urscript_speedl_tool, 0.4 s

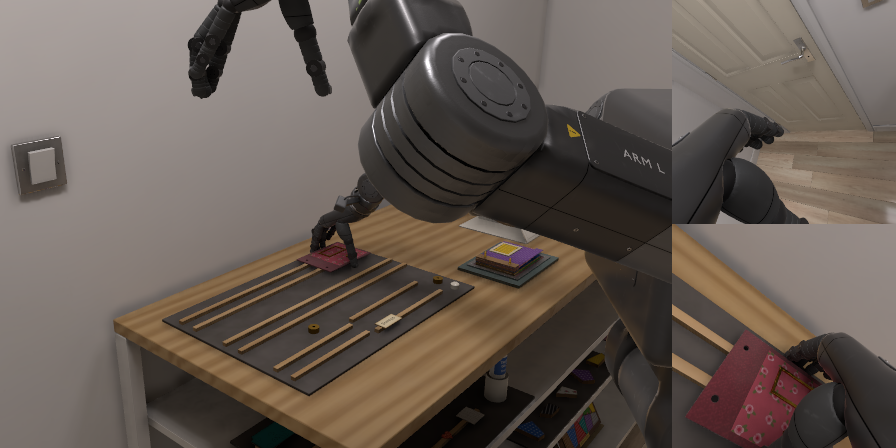R -3 628 1479, -2 100 2, -76 -3 64, 96, tips 15 -13 122, 21 104 125, 4 107 125, -12 103 121, -28 101 104. L -72 115 715, 0 100 0, 100 0 -9, 96, tips 15 12 123, 21 -106 124, 4 -106 125, -13 -107 122, -28 -104 102. Base. Camera 646, 0 35 94, 100 0 0

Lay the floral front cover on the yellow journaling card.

speedl(in_tool([0.000, 0.000, -0.006, 0.00, 0.00, 0.00]), a=5) # right
rq_move(27) # right
set_thumb([0.000, 0.013, 0.003]) # right
set_index([0.000, -0.011, 0.003]) # right
set_middle([0.001, -0.012, -0.002]) # right
set_ring([0.000, -0.004, 0.002]) # right
set_little([-0.001, -0.008, 0.004]) # right
speedl(in_tool([0.001, 0.000, 0.000, 0.00, 0.00, 0.00]), a=5) # left
rq_move(0) # left
set_thumb([0.000, 0.000, 0.000]) # left
set_index([0.000, 0.000, 0.000]) # left
set_middle([0.000, 0.000, 0.000]) # left
set_ring([0.000, 0.000, 0.000]) # left
set_little([0.000, 0.000, 0.000]) # left
set_base([0.000, 0.000, 0.000])
